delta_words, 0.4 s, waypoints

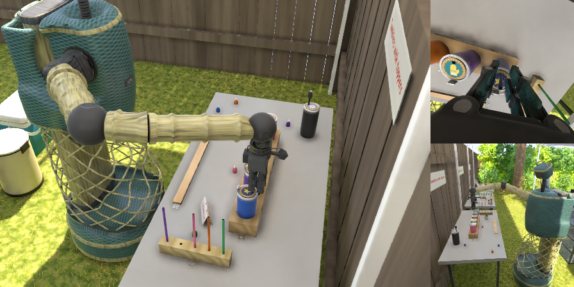R 131 948 962, 0 100 1, -27 1 -96, 24. Base. Camera 1147, 0 63 78, 100 1 0

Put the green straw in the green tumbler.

R left 4 up 34 near 7 tipaway 0
